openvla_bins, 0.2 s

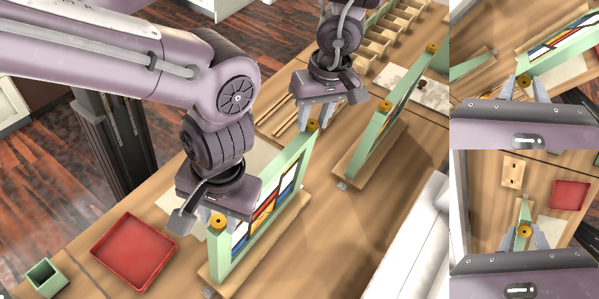R -9 113 533, -1 63 78, -92 -30 24, 34. L 176 -54 672, -1 63 77, -98 16 -14, 34. Base. Camera 766, 0 -63 -77

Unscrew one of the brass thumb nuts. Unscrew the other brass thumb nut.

128 128 128 128 182 195 79 128 128 128 128 182 195 79 128 128 128
